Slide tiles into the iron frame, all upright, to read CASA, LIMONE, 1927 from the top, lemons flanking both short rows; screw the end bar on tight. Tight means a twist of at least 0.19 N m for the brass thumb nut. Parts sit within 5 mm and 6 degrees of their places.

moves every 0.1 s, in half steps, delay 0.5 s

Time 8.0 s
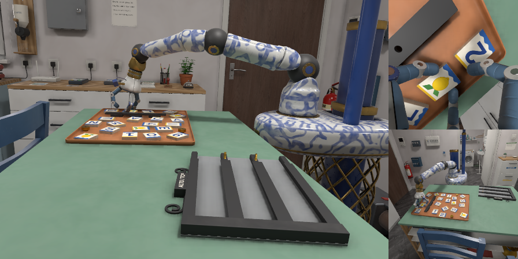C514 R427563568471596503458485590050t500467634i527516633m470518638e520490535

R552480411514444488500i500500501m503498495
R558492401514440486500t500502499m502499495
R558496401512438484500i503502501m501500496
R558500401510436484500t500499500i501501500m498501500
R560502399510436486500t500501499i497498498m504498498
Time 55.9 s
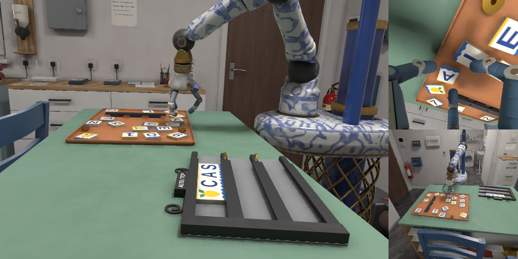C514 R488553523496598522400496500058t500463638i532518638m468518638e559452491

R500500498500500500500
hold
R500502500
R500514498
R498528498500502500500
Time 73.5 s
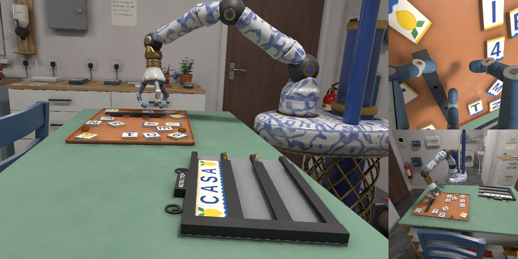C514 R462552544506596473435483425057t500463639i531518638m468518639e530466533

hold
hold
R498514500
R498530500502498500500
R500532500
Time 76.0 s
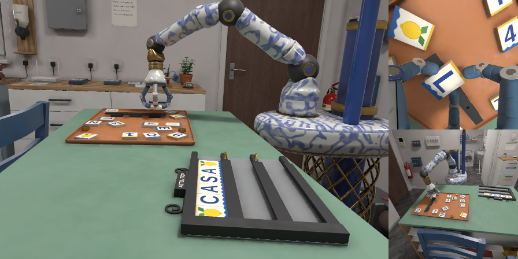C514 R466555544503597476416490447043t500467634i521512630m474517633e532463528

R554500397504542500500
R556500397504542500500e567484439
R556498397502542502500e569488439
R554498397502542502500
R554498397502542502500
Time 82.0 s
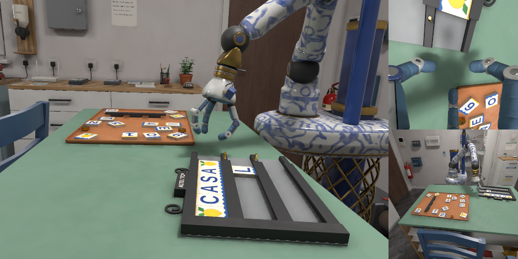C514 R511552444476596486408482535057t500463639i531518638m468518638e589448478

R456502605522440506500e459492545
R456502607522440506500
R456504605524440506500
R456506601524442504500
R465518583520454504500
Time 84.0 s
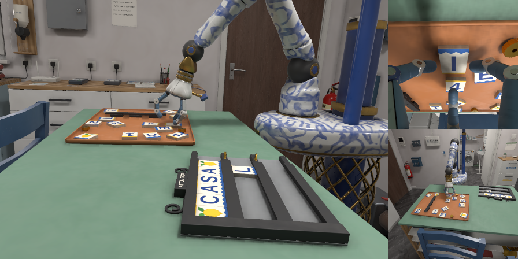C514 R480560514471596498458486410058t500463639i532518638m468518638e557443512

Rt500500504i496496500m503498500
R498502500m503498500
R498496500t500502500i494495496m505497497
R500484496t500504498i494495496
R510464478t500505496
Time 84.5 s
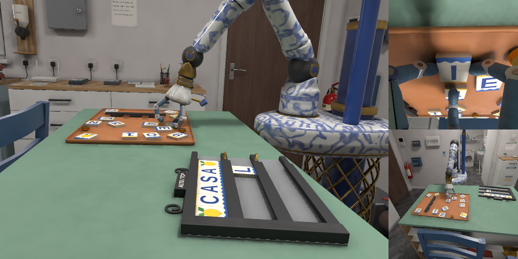C514 R480564514471596498458486411050t500467633i529518633m472516633e554445512

R523450456e550478473
R537460431500502500500i497494498
R548480413
R552492405500504500500
R554498401
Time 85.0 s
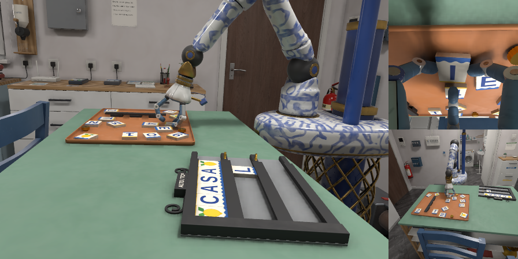C514 R480563514471596499458486410045t500466636i526517633m477513631e555444511

R554500403500502498500
R554500403500504498500
R552500403e549512447
R552500405500502500500
R552500405500504500500t500504499i497493498
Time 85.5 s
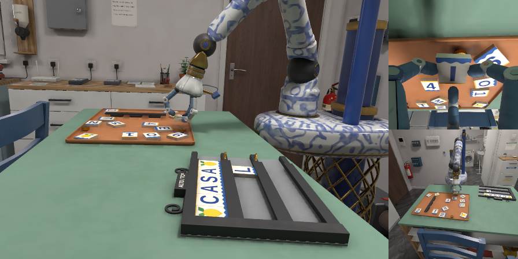C514 R491554494470595499456485411044t500467634i526517633m478513630e570440502

R552500405
R552502403500502500500
R552500405500502500500
R552500405500504500500
R550500407e539532461
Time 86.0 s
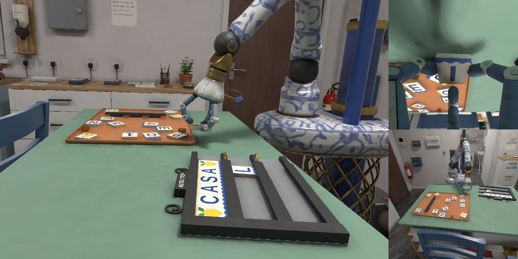C514 R506555467471596500454486413044t500467634i526517633m478513630e583442488

R541506423e531530467
R531510447498500500500
R514508472
hold
R500500500
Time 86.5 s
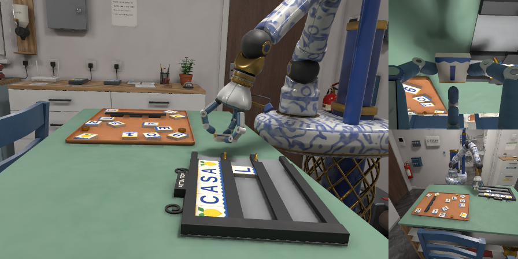C514 R521555441470595501451486414044t500466634i527516633m478513630e595449477

hold
R500500500
R500514500498498496500
R500528502496496496500
R498530502
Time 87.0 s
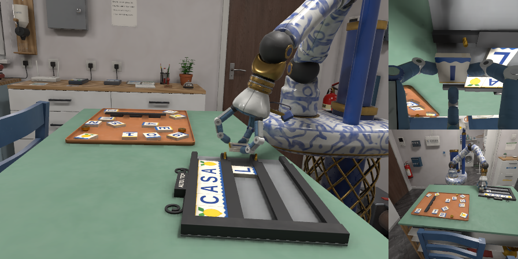C514 R528556428470595501450485415044t500466634i527516633m478513630e600454471

R502524500
R502516502
R500510502t500504499i498496498
R500504500500500498500t500501500i499498500
R500498500498500498500t500499501i500500501
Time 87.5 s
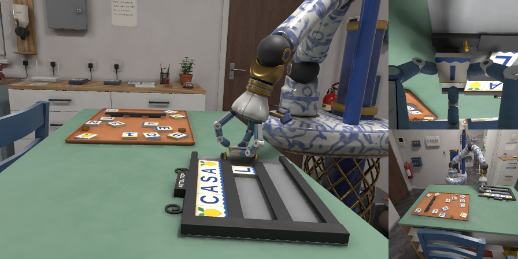C514 R528560428472596499451485414044t500466634i527516633m478513630e598454471

R498494502494500498500i501500502m499501500
R498490502492500498500t500498502i502501503m498501500
R498488502486502496500t500497503i502501503m497502500
R498488504482502494500t500495506i505503507m493504507
R496490506480502494500t500497505i504502504m491505510
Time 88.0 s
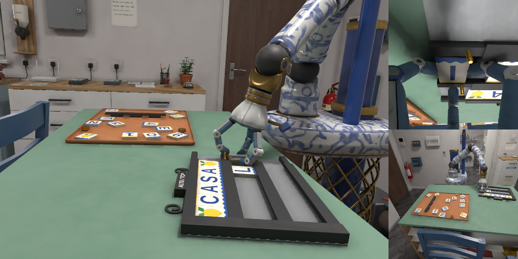C514 R528564428473596499451485414044t500466634i527516633m478513630e597456470

R498490500480502494500t500499503m492505509
R498494480488500496500t500501500
R497496458t500499500m498501501
R499498434t500501499
R499498422m499500500e511540456
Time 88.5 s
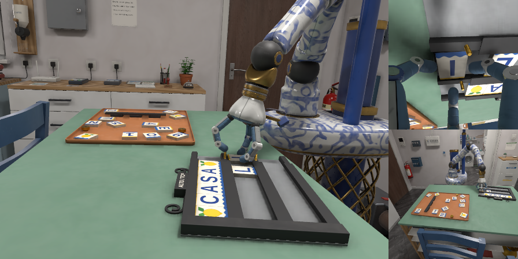C514 R527562428476596489450478417052t500462638i531518638m475515632e593451475

R499500430t500502498
R499500444t500500499
R499500470
hold
R500500498t500500501
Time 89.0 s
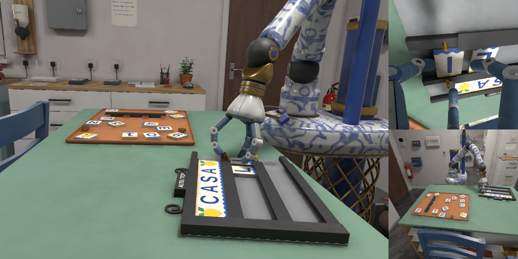C514 R527560419479596481448472419061t500461641i533520641m467519640e589451475

hold
R500498500t500502499i499499498m501499498
R500484500t500505499i496497499m505497499
R496470502500502500500t500510497i489493496m511494496
R484462518498514498500t500514495i484491494m516491494
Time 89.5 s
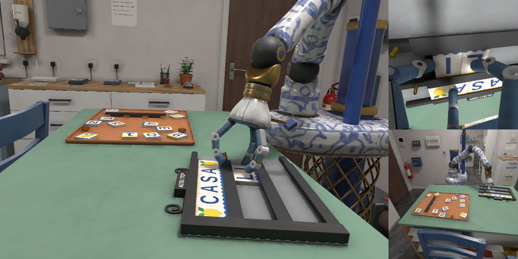C514 R527560408479596481448472419061t500461640i533520641m467519640e590458468

R465464537498530496500t500510496
R445478561496546492500t500493501i508505501m492505501
R427494579496560490500m487507504
R420500587496566490500
R422502585496564492500e470512499
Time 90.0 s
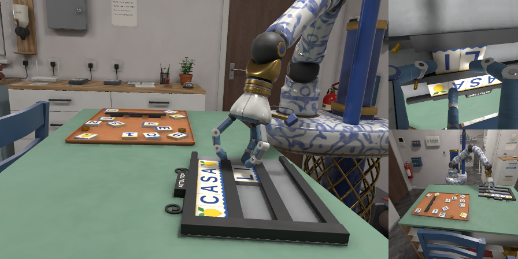C514 R527557407479596481448472419052t500465639i529517639m471517639e591457470

R422502587496566492500e468516497
R422500587496566494500e464518497
R420500587496566496500
R422502585496566498500
R422500585496566498500
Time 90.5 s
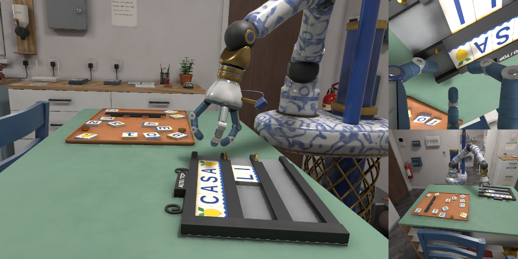C514 R511552425478597487416475452054t500464638i530518638m470517638e585455473

R422500585496566500500
R420500587496566502500
R420500587496568502500
R422500587496566504500e442544507
R420500587496566506500
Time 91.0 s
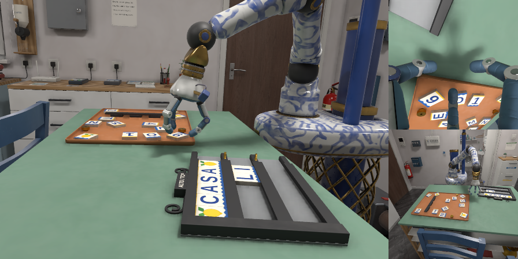C514 R489552449479598496403480513058t500463638i532519638m468518639e574460472

R420500585496566508500
R420500587496566508500
R422500587496566510500
R420500587496566510500
R420500587496564512500
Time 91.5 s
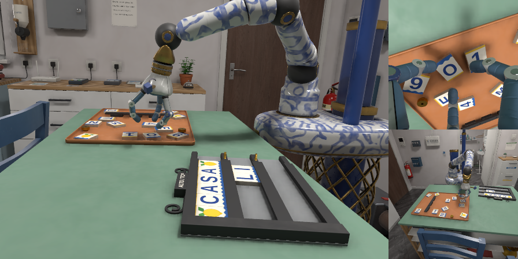C514 R467552472480598506430481569058t500463638i532519638m468518639e558470474

R423504583496562514500
R439516567496552512500
R455528549498536508500
R476520526498518506500
hold
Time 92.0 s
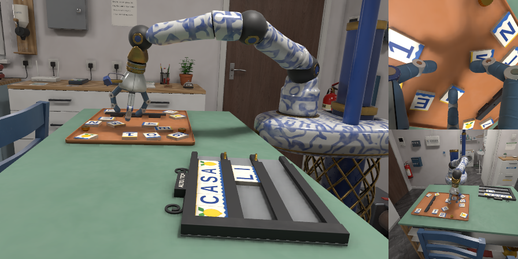C514 R445552496480597515487482597058t500463638i532519638m468518639e539483485

R498498498500500502500
hold
hold
R502514494
R502530492
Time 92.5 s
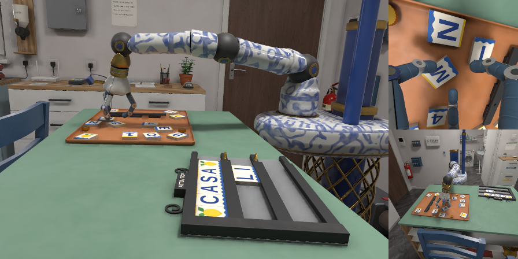C514 R431557512481596521529485595058t500463638i532519638m468518639e525496502

R500532496500498500500
R500524500t500502498i497498497m502499497
R500516502t500505494i495497494m504498494
R500510502i496497495
R500508502t500503497i496498497m501500499
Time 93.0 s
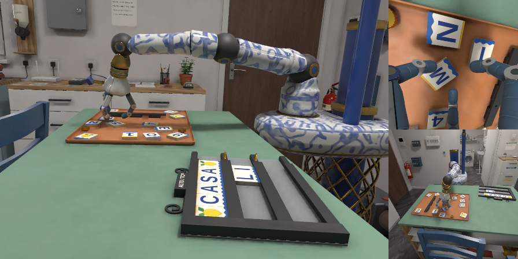C514 R431558512480596521529485595058t500463638i532519638m468518639e525497502

R500504502t500499503i499499500m502499500
Rt500501504i497498500m505496500
R498502502
R498496502t500503499i496497497m506495496
R502484500502498500500t500504497i496498497
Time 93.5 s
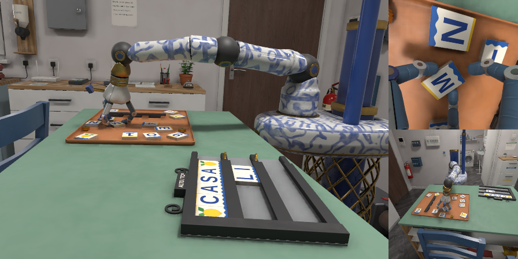C514 R430564511480596521528485595050t500467634i528516633m471517634e525499501

R516462488504484494500t500505496
R536446473506464488500m503495498e525458462
R557458455506444480500e539454445
R571476441508428474500
R577490435509418472500
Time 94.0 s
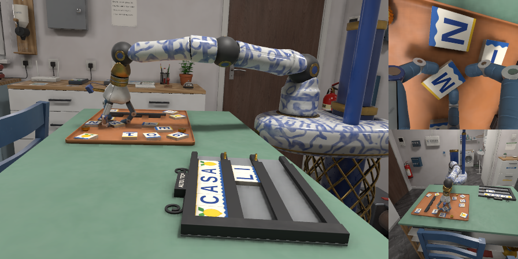C514 R430564511479596520528486595046t500466636i524514632m473517634e524499501

R579498435507416472500
R579502435504418474500
R579502435502418474500
R579502435500418474500
R579504435500416474500e542468479
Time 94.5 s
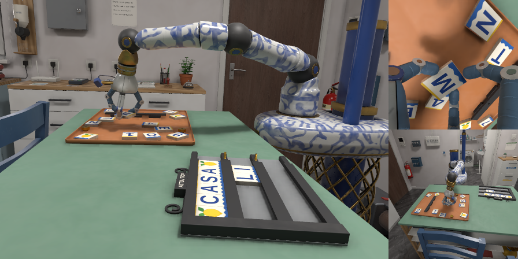C514 R440555504483597519494480598044t500467634i521512630m473517633e533488490

R581502435498414476500e542468481
R579498435494416478500e540466489
R579496437492416478500e536466495
R579498435492416478500
R579500435490416480500
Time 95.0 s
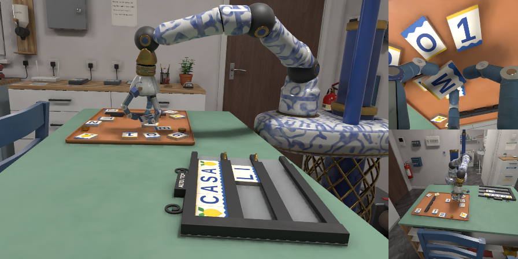C514 R464555485494599514418488556043t500467634i521512630m473517633e547475480

R577500437488416480500
R579498435486416480500
R577496435484416482500e524478500
R577494435482416484500
R579496437482418484500
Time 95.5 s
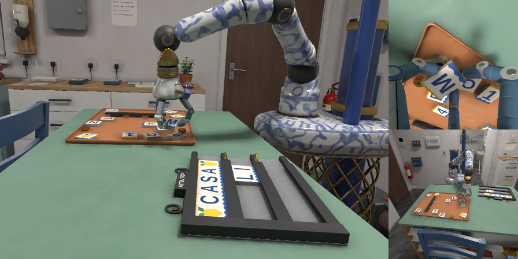C514 R486555467505599509403507479043t500467634i521512630m473517633e558466477

R575496439480420486500
R577498437476418486500
R577498437474420486500
R575500439474422488500e510500496
R561506451478436490500
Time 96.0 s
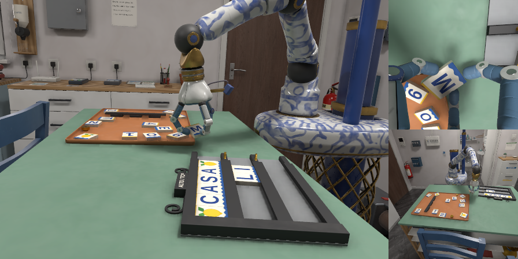C514 R508555450516599505450512414043t500467634i521512630m473517633e565459478

R543512467484456494500
R520508484492478496500
hold
R500500500
R500500500498500500500
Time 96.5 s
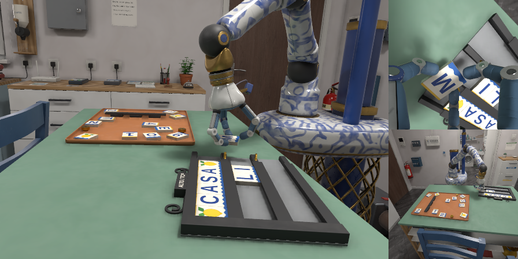C514 R529554433526597500526493404043t500467634i521512630m473517633e569456479

hold
hold
R498516500502506500500
R496534500502510500500
R496534500m502494498
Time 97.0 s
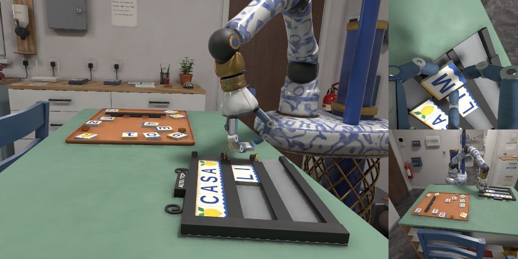C514 R535556428529596499545486412043t500467634i521512630m473517633e569457478

R498524502
R500516500
R500510500t500503499m503496499
Rt500501500m501499500
R498498500498502502500t500499501m500500501
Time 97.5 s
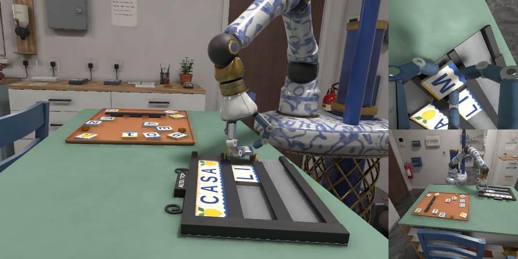C514 R535560428529596499542486410043t500467634i521512630m473517633e568459477

R498492500494500504500t500498502i501501500m499501502
R500488500492498504500i502501500m498501503
R500486502486498506500t500498503i503502500m498501503
R500486504480496510500t500496505i508505508m495502506
R502488504480496512500t500496505i509505510
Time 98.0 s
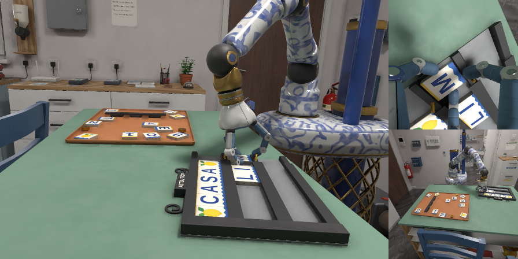C514 R535564428529596498541486410044t500467634i521512630m472517633e567460476

R502490502480496510500t500497504i508505509
R500494482488498506500t500497502i505502504
R499496460496500502500t500501500
R495500436t500499500e501530464
R493500424t500503498i501501501
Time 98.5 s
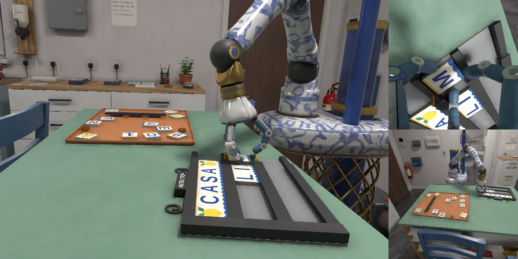C514 R534562428524596488543478413051t500463638i525514631m469519638e568454481

R495500430t500502498
R497500444
R499500468
hold
hold
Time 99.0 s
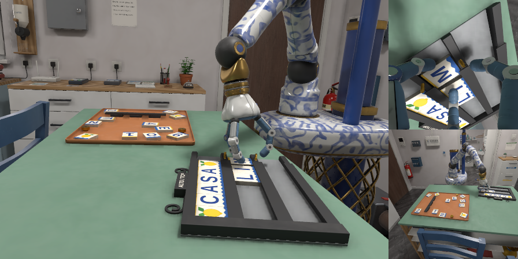C514 R534560419520596479546472416062t500460642i533519640m466520641e569454480

hold
R500484500t500502499i498499497m502498497
R496468502500502500500t500504500i494496499m506496499
R482462520506516498500t500510497i486492495m514492495
R463466539514536498500t500516494i480488492m520489492
